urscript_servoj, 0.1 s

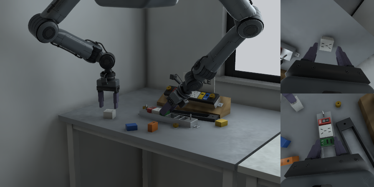R joints 53 9 -126 77 -6 -2 -129, 286 111 46, -8 66 -74, 99 12 0, 44. L joints -47 17 11 113 -42 -61 72, 128 328 60, 0 0 -100, -48 88 0, 61. Torso joints 588. Base. Camera -1069 -1120 611, 67 69 -26, 72 -70 -1
servoj([0.9332, 0.1654, -2.2044, 1.3360, -0.0971, -0.0324, -2.2436]) # right
rq_move(136) # right
servoj([-0.8165, 0.2974, 0.1850, 1.9795, -0.7357, -1.0560, 1.2607]) # left
rq_move(90) # left
set_torso([0.588])
set_base([0.000, 0.000, 0.0000])

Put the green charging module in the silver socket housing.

servoj([0.9360, 0.1649, -2.2025, 1.3422, -0.1004, -0.0386, -2.2392]) # right
rq_move(164) # right
servoj([-0.8169, 0.2967, 0.1867, 1.9805, -0.7382, -1.0564, 1.2617]) # left
set_base([0.000, 0.000, 0.0001])
